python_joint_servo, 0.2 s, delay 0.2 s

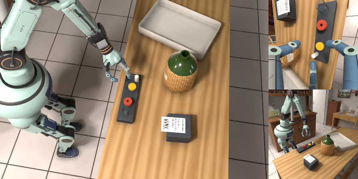R joints -10 19 131 88 -28 141, 447 -34 170, 42 -38 -82, -58 58 -57, 68, tips 0 -42 147, 36 21 146, -36 21 146. Torso joints 280. Base. Camera 429 -792 1381, 5 49 -87, 100 -9 0
arm.servo_j([-0.170, 0.339, 2.283, 1.528, -0.485, 2.462])
arm.gripper.move(0.068)
arm.move_thumb(0.000, -0.042, 0.147)
arm.move_index(0.036, 0.021, 0.146)
arm.move_middle(-0.036, 0.021, 0.146)
torso.move(0.280)
base.move(0.000, 0.000, 0.000)

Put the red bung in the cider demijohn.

arm.servo_j([-0.218, 0.467, 2.275, 1.575, -0.628, 2.702])
arm.move_index(0.037, 0.021, 0.146)
arm.move_middle(-0.037, 0.021, 0.146)
